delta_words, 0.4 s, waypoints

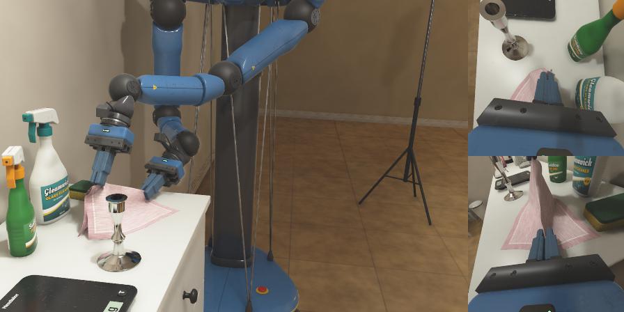R -216 491 1171, -41 37 -84, -90 0 44, 6. L -290 391 1002, -17 81 -55, -95 0 30, 2. Camera 1317, 1 31 95, 100 -4 0

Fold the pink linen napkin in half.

R left 11 up 39 away 15 tipaway 6 ccw 4 tipright 2 close 6 L left 5 up 13 away 2 tipleft 1 close 2
